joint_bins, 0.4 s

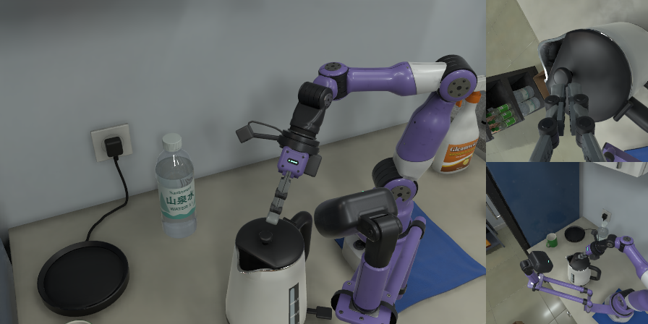R joints -22 -20 118 -47 50 -123, 176 219 251, 11 56 -82, 21 -82 -53, 2. Camera 3 816 846, 28 -74 -62, -93 -36 1

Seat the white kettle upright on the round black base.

156 154 107 82 170 167 19
